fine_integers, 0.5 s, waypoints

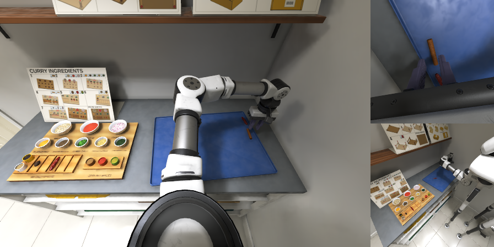R 693 -354 73, 0 1 -100, 5 100 1, 26. Base. Head 0 48. Camera 249 0 592, 67 0 -74, 0 -100 0
69302,-35399,7288,-862,-31402,-182,2596,0,0,0,-4,8368

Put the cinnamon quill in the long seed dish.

69535,-35259,1801,-725,-31407,-47,2596,0,8,-1,-23,8367
